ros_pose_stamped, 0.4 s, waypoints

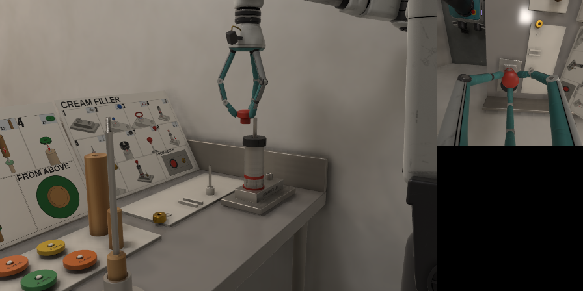R 481 -409 247, 0 0 -100, 92 -40 0, 35, tips 0 -23 198, 21 12 199, -21 12 199. Base. Camera 1 391 371, 56 -80 -22, -82 -57 0
pose: {position: {x: 0.4811, y: -0.4085, z: 0.2469}, orientation: {x: -0.836, y: -0.548, z: -0.003, w: 0.000}}
gripper: {position: 0.0346}
thumb: {thumb_x: 0.0000, thumb_y: -0.0232, thumb_z: 0.1983}
index: {index_x: 0.0205, index_y: 0.0122, index_z: 0.1988}
middle: {middle_x: -0.0207, middle_y: 0.0121, middle_z: 0.1985}
base: {forward: 0.0000, left: 0.0000, turn_left: 0.000}

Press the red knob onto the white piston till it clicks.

pose: {position: {x: 0.4835, y: -0.4572, z: 0.2689}, orientation: {x: -0.818, y: -0.575, z: 0.001, w: 0.001}}
gripper: {position: 0.0196}
thumb: {thumb_x: 0.0000, thumb_y: -0.0031, thumb_z: 0.1921}
index: {index_x: -0.0065, index_y: -0.0038, index_z: 0.1878}
middle: {middle_x: 0.0063, middle_y: -0.0020, middle_z: 0.1885}
